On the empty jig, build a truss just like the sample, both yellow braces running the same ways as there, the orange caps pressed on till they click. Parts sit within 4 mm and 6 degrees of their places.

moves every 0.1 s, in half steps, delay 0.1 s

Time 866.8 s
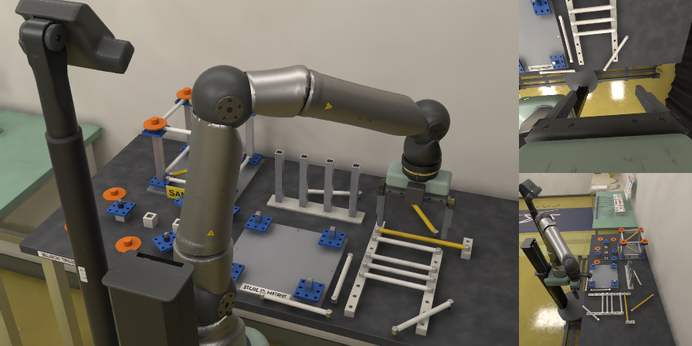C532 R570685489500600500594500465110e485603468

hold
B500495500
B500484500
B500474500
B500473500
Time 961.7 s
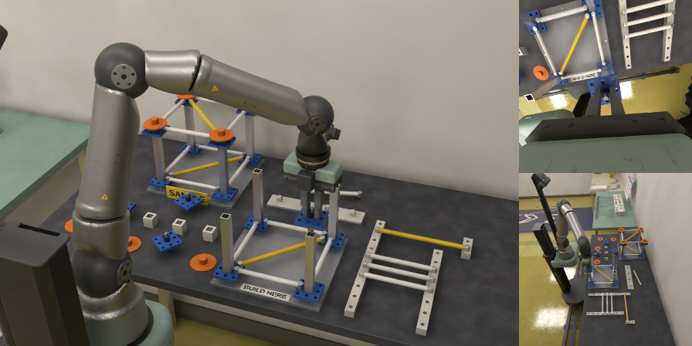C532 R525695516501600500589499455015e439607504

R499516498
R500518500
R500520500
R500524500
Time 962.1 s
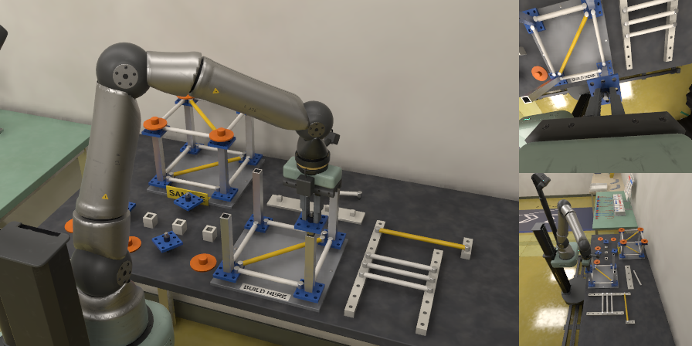C532 R524699516501600500589499455015e440607505

R500524500
R500520500
R500514500
R500510500
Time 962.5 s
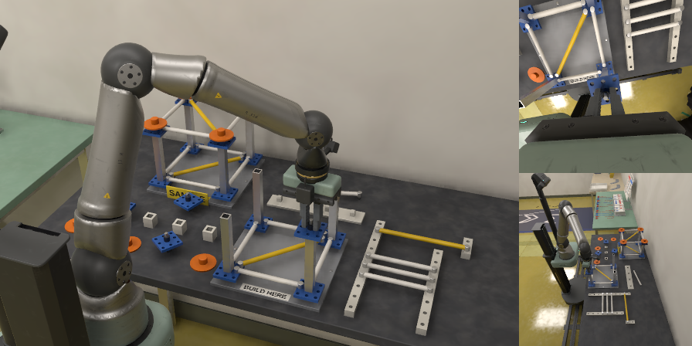C532 R524704516501600500589499455015e442608507

R500506500
hold
hold
R500502500501498502516
hold
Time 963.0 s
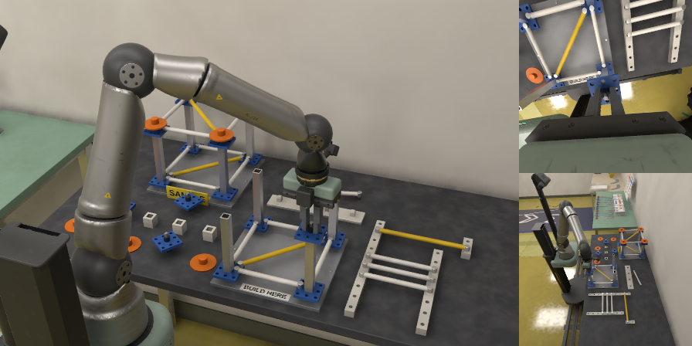C532 R524705516501600500589499455015e442609507

R500502500500500500500
hold
hold
hold
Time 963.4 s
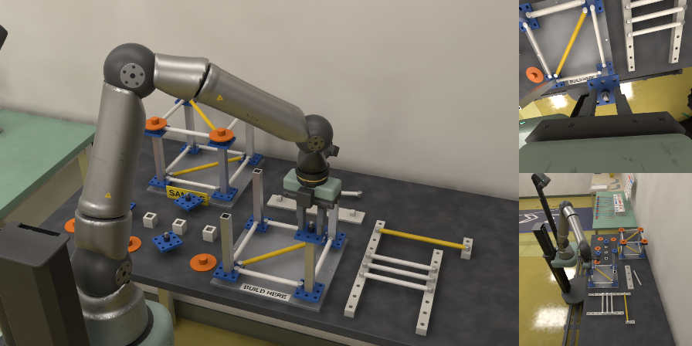C532 R524705516501600500589499455031e442609507

R500486500
R498474501
R495464504
R490460511
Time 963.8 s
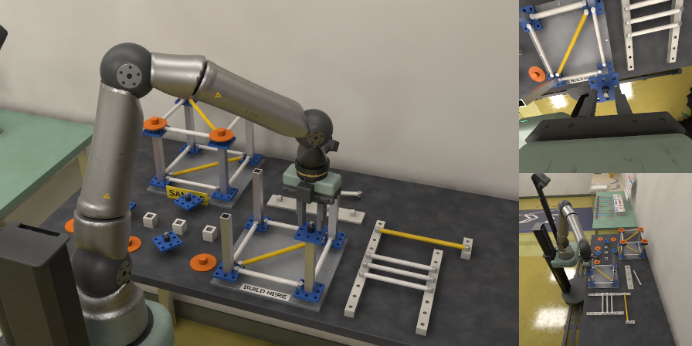C532 R524701516501600500589499455031e441608506

R471474533
R452492554
R440506568500498500500
R435512575501496502500
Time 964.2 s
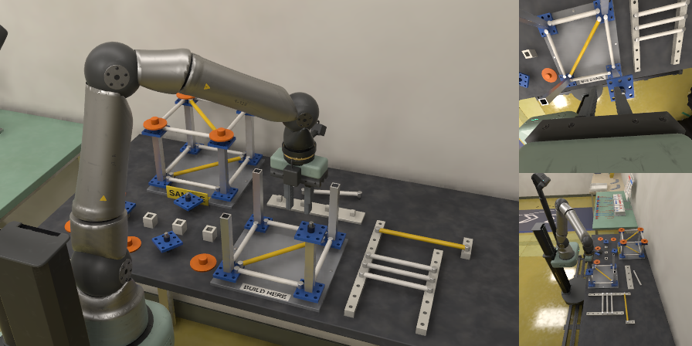C532 R516697525501600500589499455031e436606501

R432514578
R430518579500498500500
R431518576500496500500e480500509
R431520576
